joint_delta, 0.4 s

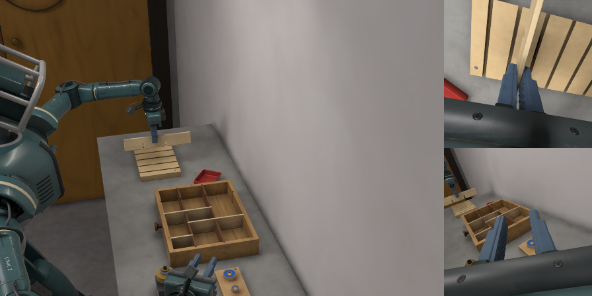R joints 59 71 -66 75 -4 63 -99, 541 -334 208, 42 91 0, 91 -42 0, 30. L joints 76 80 -69 94 88 -98 21, 416 484 125, 0 0 -100, -14 99 0, 5. Torso joints 370. Base. Camera 477 -1400 1096, 9 87 -48, 99 -11 -1

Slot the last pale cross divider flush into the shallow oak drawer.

R501500500500500500501500 L545355482526492464667495 B500500500
